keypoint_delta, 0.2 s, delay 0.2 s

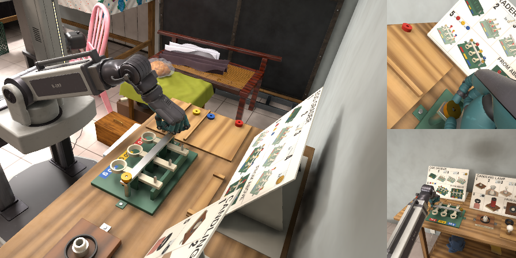R -15 586 730, 0 100 0, 95 0 -31, 4, tips 14 30 104, 18 66 105, 6 33 78, -8 29 71, -16 31 61. Base. Camera 658, 6 61 79, 100 -9 0

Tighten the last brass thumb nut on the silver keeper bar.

R497501503512500507489500490t507518491i503481489m500499495r500499495l500500496 B500500500
